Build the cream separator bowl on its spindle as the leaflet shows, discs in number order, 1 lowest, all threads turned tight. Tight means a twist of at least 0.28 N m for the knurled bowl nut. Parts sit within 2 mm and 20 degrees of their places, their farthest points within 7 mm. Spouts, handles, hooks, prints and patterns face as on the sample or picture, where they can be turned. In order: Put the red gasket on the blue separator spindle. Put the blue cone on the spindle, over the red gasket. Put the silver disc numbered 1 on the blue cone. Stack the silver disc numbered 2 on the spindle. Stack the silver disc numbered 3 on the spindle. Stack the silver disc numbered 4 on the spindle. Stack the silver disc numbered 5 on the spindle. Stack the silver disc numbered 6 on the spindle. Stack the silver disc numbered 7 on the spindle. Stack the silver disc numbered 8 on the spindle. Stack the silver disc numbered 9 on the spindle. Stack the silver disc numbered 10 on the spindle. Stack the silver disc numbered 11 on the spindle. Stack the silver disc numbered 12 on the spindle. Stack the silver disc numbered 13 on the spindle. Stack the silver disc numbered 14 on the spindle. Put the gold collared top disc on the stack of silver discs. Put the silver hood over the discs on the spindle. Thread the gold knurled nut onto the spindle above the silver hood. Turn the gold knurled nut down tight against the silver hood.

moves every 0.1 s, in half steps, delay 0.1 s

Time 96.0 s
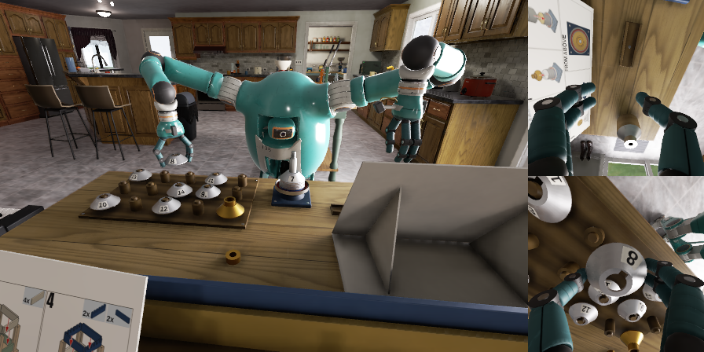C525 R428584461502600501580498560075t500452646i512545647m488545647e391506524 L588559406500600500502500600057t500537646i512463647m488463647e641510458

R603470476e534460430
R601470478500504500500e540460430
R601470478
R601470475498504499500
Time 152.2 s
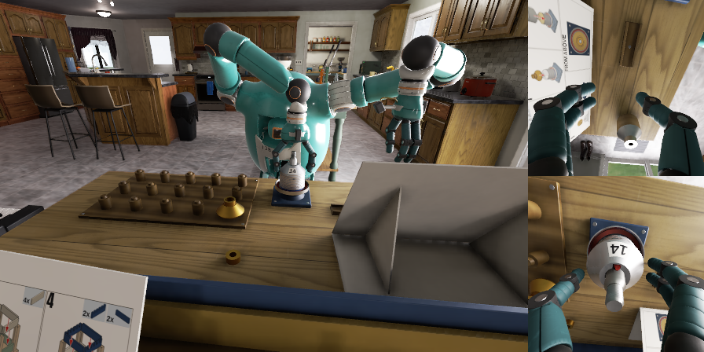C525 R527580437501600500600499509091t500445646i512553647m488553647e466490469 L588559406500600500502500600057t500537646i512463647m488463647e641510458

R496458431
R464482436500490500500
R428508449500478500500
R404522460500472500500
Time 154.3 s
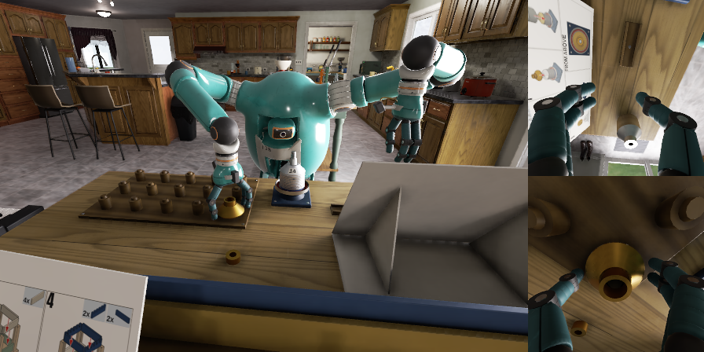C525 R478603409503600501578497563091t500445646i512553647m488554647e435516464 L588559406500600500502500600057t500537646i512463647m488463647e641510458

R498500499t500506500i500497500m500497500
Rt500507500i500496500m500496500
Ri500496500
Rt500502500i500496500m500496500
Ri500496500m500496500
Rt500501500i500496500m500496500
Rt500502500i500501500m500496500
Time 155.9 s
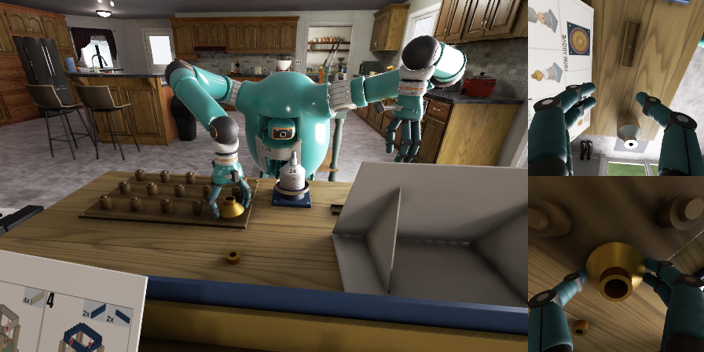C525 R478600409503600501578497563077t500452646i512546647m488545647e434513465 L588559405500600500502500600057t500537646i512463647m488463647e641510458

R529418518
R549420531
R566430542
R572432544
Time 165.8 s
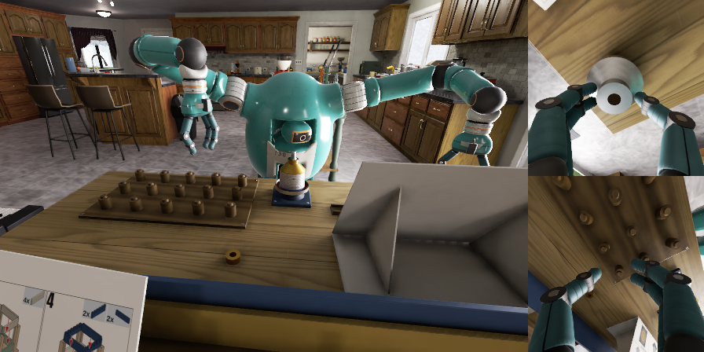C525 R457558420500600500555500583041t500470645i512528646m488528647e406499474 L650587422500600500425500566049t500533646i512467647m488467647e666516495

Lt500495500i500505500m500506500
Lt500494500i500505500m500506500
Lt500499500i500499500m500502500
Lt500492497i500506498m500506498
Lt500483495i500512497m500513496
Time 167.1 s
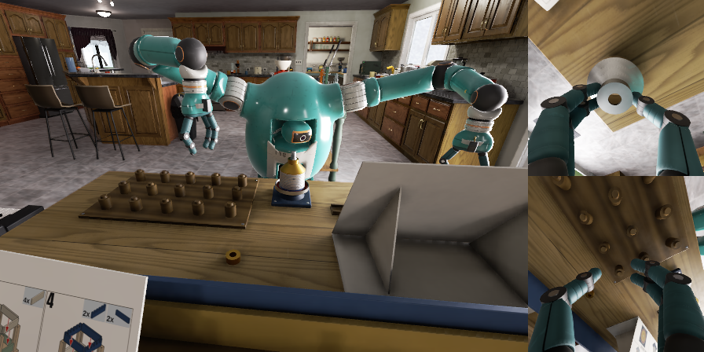C525 R457558420500600500555500583041t500470645i512528646m488528647e406499474 L650581422500600500425500566038t500527645i512472646m488473647e666515496

L447426506
L423438511501500498500
L406456513
L398466514
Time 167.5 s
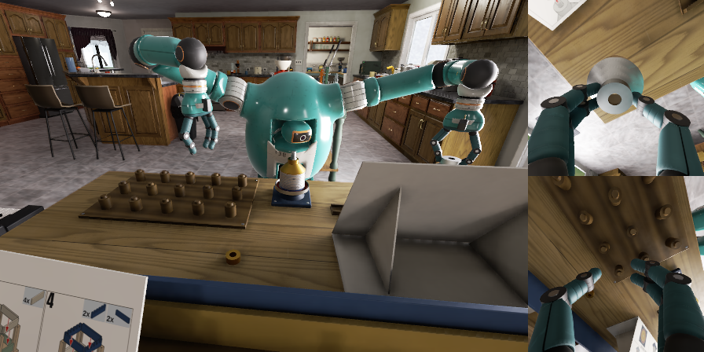C525 R457558420500600500555500583041t500470645i512528646m488528647e406499474 L634569424501600500425501566038t500527645i512472646m488473647e665514493

L396466513
L398466514e483478456
L398466514e479470453
L399464512
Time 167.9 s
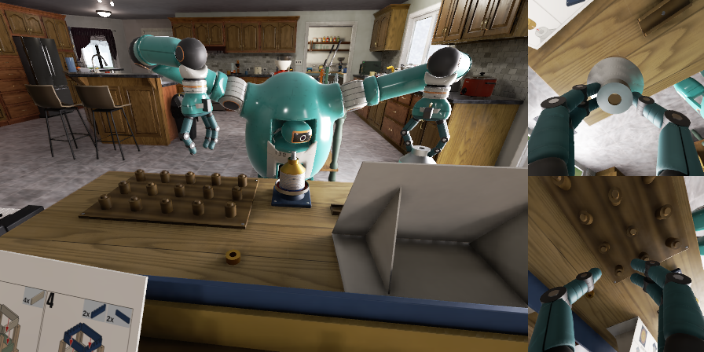C525 R457558420500600500555500583041t500470645i512528646m488528647e406499474 L612562427501600500425501566038t500527645i512472646m488473647e661509483

L398466514
L398466514
L396464513e453460440
L399464512e446456442
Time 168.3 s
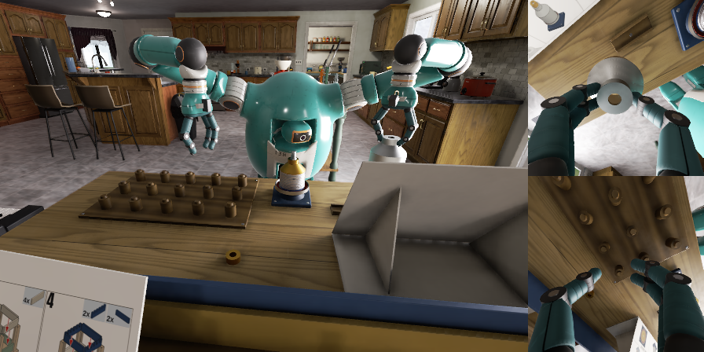C525 R457559420500600500555500583041t500470645i512528646m488528647e406499474 L589554430501600500425501566038t500527645i512472646m488473647e652501470

L399464512e439454445
L398466514e434454448
L398466514e428460449
L398464514502500501500e422460454
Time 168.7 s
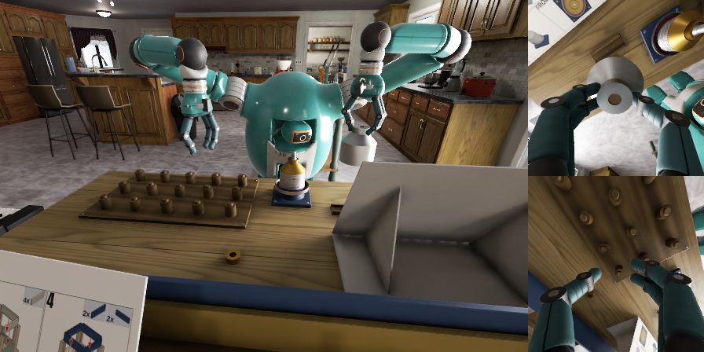C525 R457559420500600500555500583041t500470645i512528646m488528647e406499474 L567547433501600500425501566038t500527645i512472646m488473647e637492458

L398466514e417460460
L398470514e415464466
L395474514e409468470
L395482514e406472474
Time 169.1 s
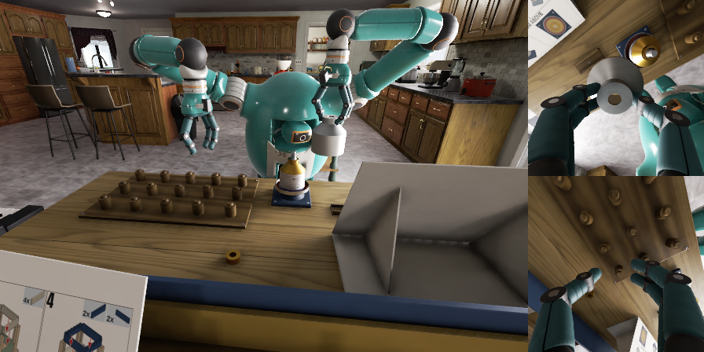C525 R457559420500600500555500583041t500470645i512528646m488528647e406499474 L544541436501600500425501566038t500527645i512472646m488473647e618483450

L398490514e408478478
L417504511e424488484
L441514507e444498487
L472510503e475502493
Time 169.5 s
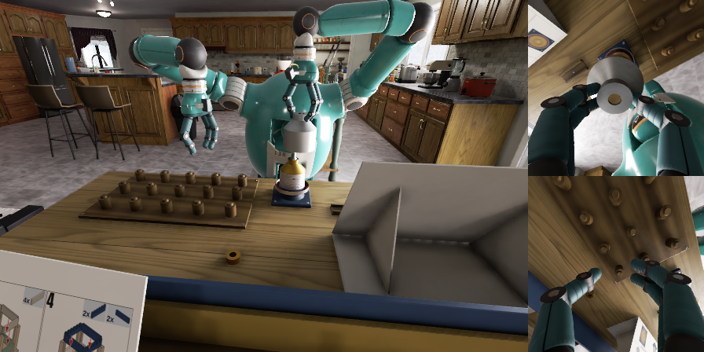C525 R457559420500600500555500583041t500470645i512528646m488528647e406499474 L526542439501600500425501566038t500527645i512472646m488473647e600481446

Le496500499
hold
hold
L500522500
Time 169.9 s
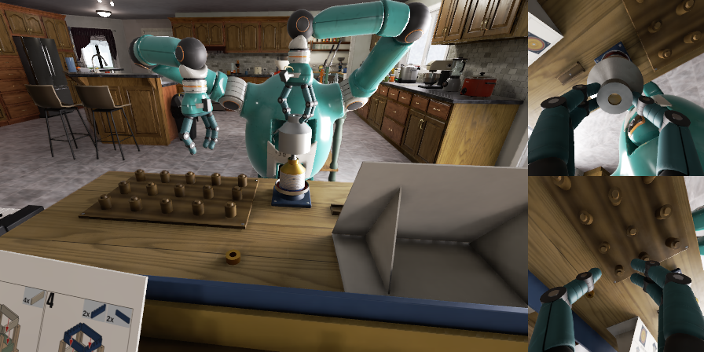C525 R457558420500600500555500583041t500470645i512528646m488528647e406499474 L525542439501600500425500566038t500527645i512472646m488473647e599481446

L500548500
L502560501
L500560500499500502500e497516488
L500562500e494514488
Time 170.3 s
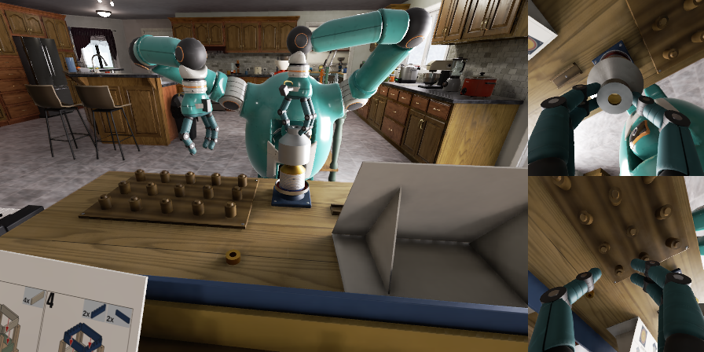C525 R457559420500600500555500583041t500470645i512528646m488528647e406499474 L525555439500600500425500566038t500527645i512472646m488473647e599485442

L500562500i500518495e492520484
L500558500e490520484
L500548500
L502526501
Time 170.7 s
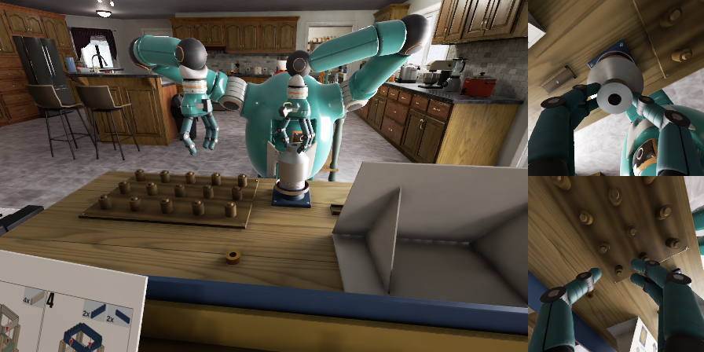C525 R457558420500600500555500583041t500470645i512528646m488528647e406499474 L525568439500600500425500566038t500527645i512472646m488473647e597489439

hold
hold
hold
L497510500
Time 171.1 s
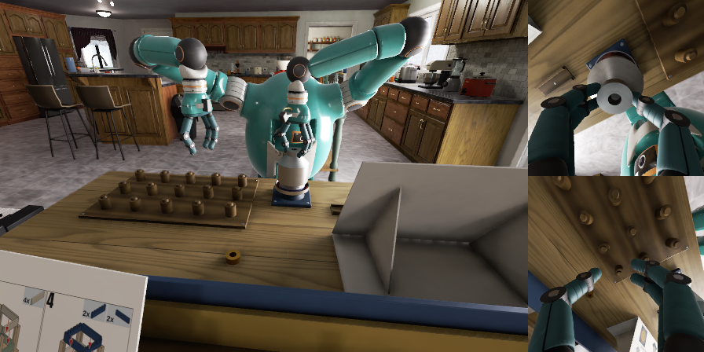C525 R457558420500600500555500583041t500470645i512528646m488528647e406499474 L525569439500600500425500566038t500527645i512472646m488473647e597489439

L497524500499500502500t500484495i500513496m500513496
L499526502t500494499i500505499m500505499
L500518500t500501500i500499500m500499500
L500508500t500502500i500498500m500498500
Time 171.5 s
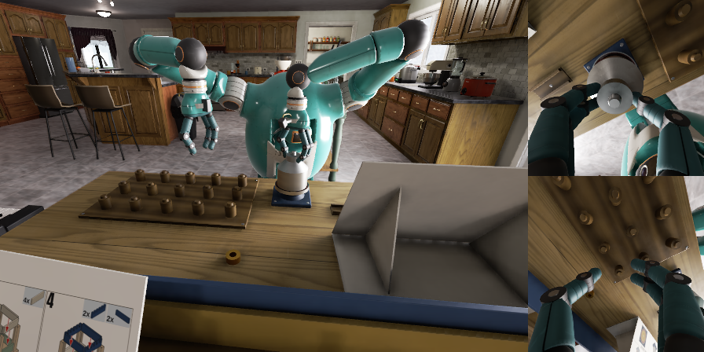C525 R457558420500600500555500583041t500470645i512528646m488528647e406499474 L525574439499600499425500566041t500529646i512471647m488472647e596492437

Lt500503500i500497500m500497500
Lt500503500i500496500m500496500
Lt500505500i500495500m500495500
Li500497500
R501502498500498500500 L500496500i500499500m500498500
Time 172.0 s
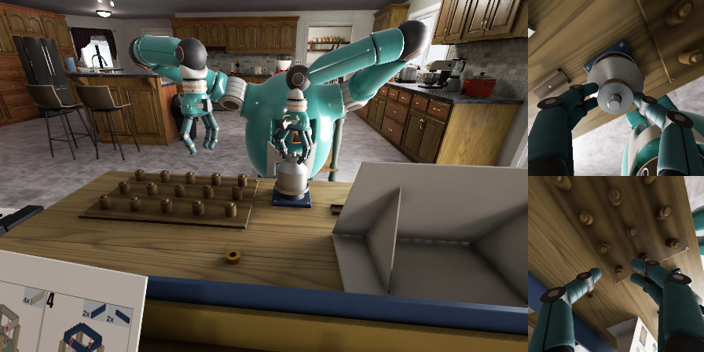C525 R457558420500600500555500583041t500470645i512528646m488528647e406499474 L525575439499600499425500566050t500534646i512466647m488467647e596492437

R505508487500486500500 L500474500
R514514473500474500500 L506450499
R517518465500466500500 L532442492e540476524
R518522464500464500500 L560448481e565482528
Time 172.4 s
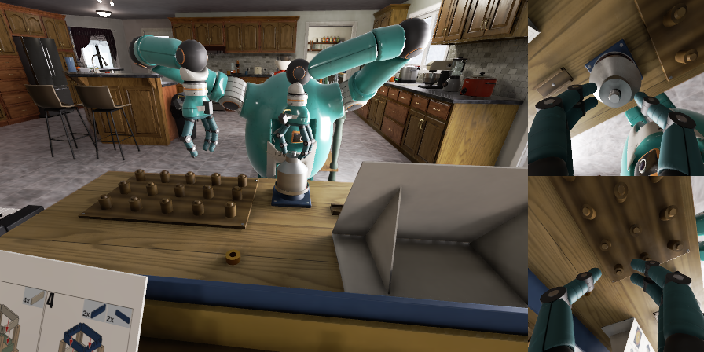C525 R459561416500600500543500590041t500470645i512528646m488528647e409498469 L526567439499600499425500566053t500535646i512466647m488466647e601488440

R518522464500464500500 L585466475e586500527
R518520464500462500500 L599486471e597514528
R516520464500462500500 L606496469e598520534
R516522464498464499500 L606496469500500497500e592520539
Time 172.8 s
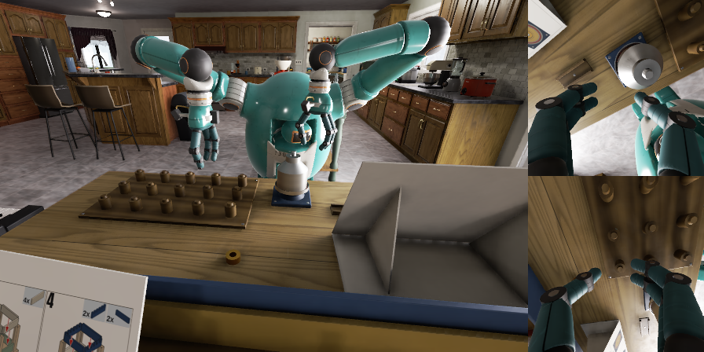C525 R463566408500600501516499599041t500470645i512528646m488528647e414499462 L545561433499600499425500566053t500535646i512466647m488466647e622490447

R518520464498464499500 L605494470e583522543
R518520464500464500500 L605494470e578526546
R517520462500464500500 L606496469501500498500e574530548
R517522462499462502500 L606496469e566528549
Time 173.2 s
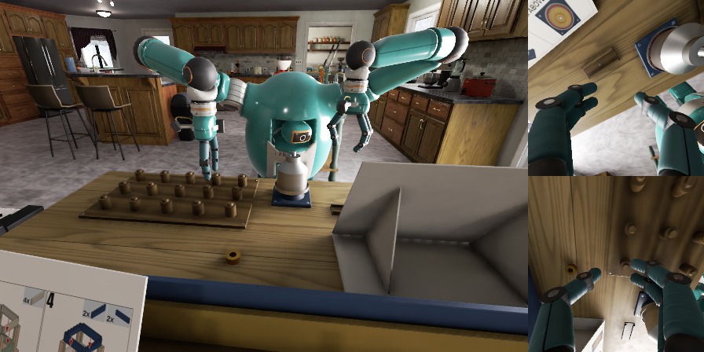C525 R467570400500600501489499599041t500470645i512528646m488528647e419500454 L568560426500600499425500566053t500535646i512466647m488466647e640496457

R516522464499462502500 L603494469e557526550
R517520465500464500500 L597494470e547522547
R518522464500464500500 L579496478
R518520464498464499500 L554496484
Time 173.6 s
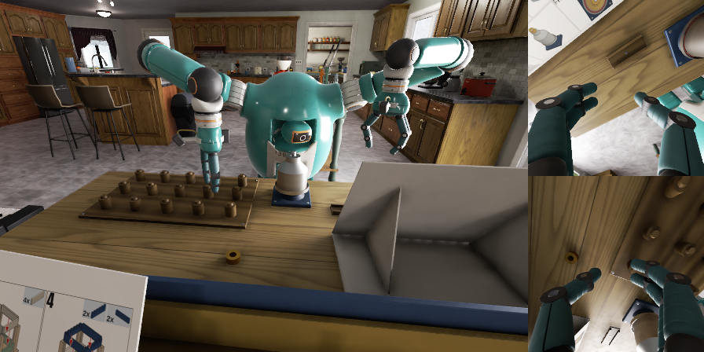C525 R471575392499600501461499592041t500470645i512528646m488528647e425503447 L590559420499600500425500566053t500535646i512466647m488466647e650501467

R516522464500464500500 L527500491
R516520464500464500500 L507500498
R518522464500462500500
R518522464500462500500
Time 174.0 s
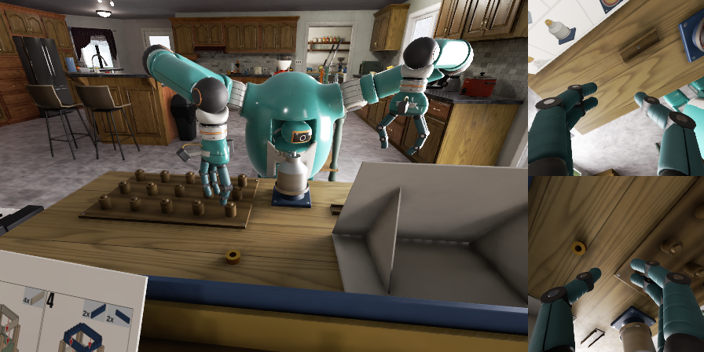C525 R475580384500600500437500578041t500470645i512528646m488528647e430508441 L595559418500600500425500566053t500535646i512466647m488466647e652502468

R518520464500464500500
R517520462500464500500
R517522462498464499500e533516478
R518522464498464499500e534516479
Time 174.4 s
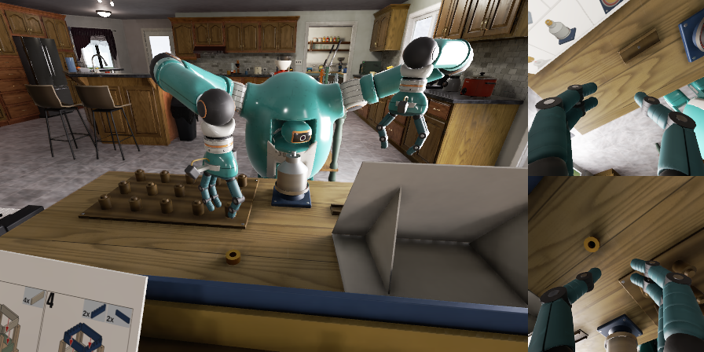C525 R479585376500600501418499557041t500470645i512528646m488528647e438512435 L595558418500600500425500566053t500535646i512466647m488466647e652502468

R518524464499462502500e534524479
R516530467500462500500
R513528470500464500500
R510530477500464500500
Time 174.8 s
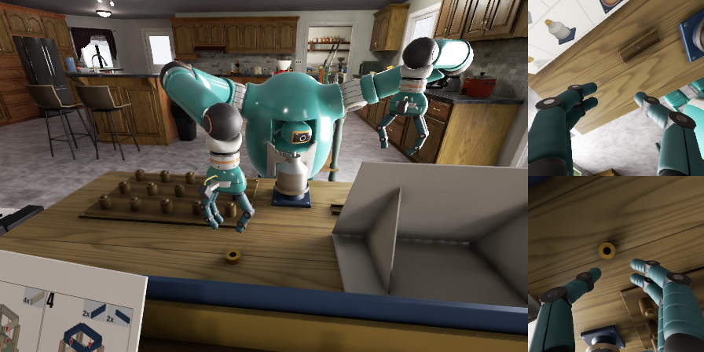C525 R482590368500600500405500532041t500470645i512528646m488528647e445518430 L595559418500600500425500566053t500535646i512466647m488466647e652502468

R507532485500462500500
R505530491500466500500
R502518497500480500500
hold
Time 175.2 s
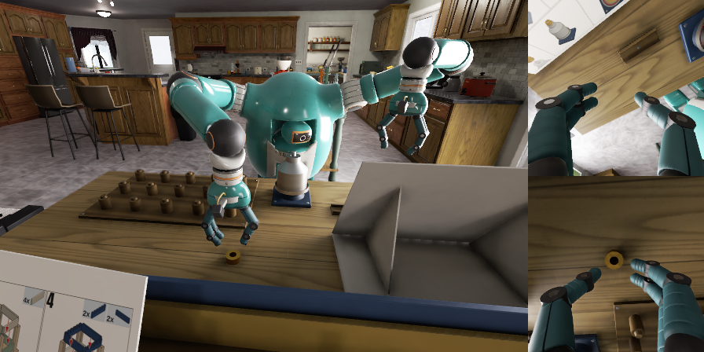C525 R484597365500600501400500507041t500470645i512528646m488528647e448523428 L595558418500600500425500566053t500535646i512466647m488466647e652502468

hold
R500500500
hold
R501508498
R503524500
